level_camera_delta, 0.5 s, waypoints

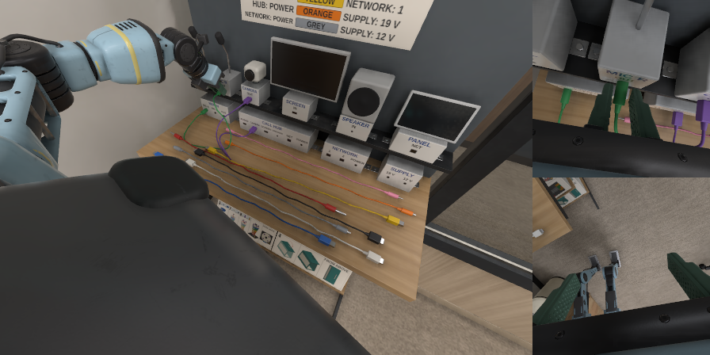R 416 205 -46, 0 100 0, 71 0 -70, 110. L -161 373 705, 29 81 50, 87 0 -50, 22. Base. Head 44 50. Camera 511, 0 77 64, 100 0 0

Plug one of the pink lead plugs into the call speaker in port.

R500500500 L496489489501500500499 E499500
